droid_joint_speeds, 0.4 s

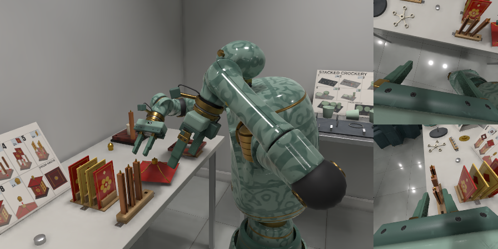R joints 87 24 -69 116 -134 70 0, 491 81 203, 28 74 -61, 94 -34 1, 33. L joints 89 105 -22 139 -106 126 -23, 306 374 329, 43 0 -90, -32 -93 -16, 110. Torso joints 217. Base. Camera 237 1046 649, 8 -94 -33, -100 -8 -2

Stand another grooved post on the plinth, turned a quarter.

[-0.17, -0.20, -0.13, -0.22, -0.21, -0.16, 0.05, 0.70, 0.00, 0.00, 0.00, 0.00, 0.00, 0.00, 0.00, 0.00, 0.000, 0.000, 0.000, 0.000]
